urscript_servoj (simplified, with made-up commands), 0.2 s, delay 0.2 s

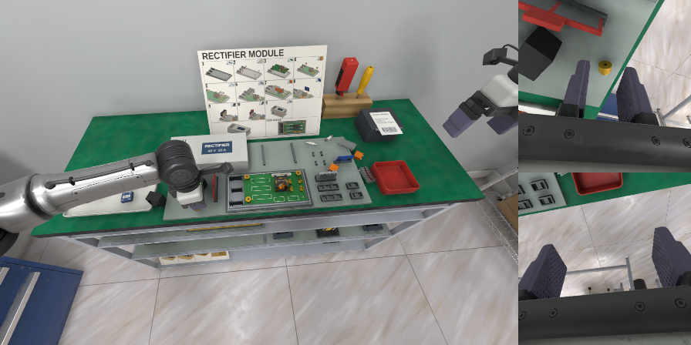R joints 102 68 -82 86 94 -109 20, 506 -494 282, 0 0 -100, 0 -100 0, 94. L joints 87 37 -96 108 85 -83 170, 493 144 71, 1 0 -100, -99 -16 -1, 32. Torso joints 279. Camera 230 -6 585, 55 -5 -84, -9 -100 0
right: servoj([1.7807, 1.1799, -1.4352, 1.5087, 1.6330, -1.9044, 0.3444])
right: rq_move(0)
left: servoj([1.5190, 0.6539, -1.6834, 1.8806, 1.4805, -1.4465, 2.9617])
left: rq_move(168)
set_torso([0.279])

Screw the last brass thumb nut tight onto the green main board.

right: servoj([1.7789, 1.1819, -1.4360, 1.5105, 1.6323, -1.9023, 0.3439])
left: servoj([1.1870, 0.6128, -1.2555, 1.8783, 1.2883, -1.7405, 3.0004])
set_torso([0.280])
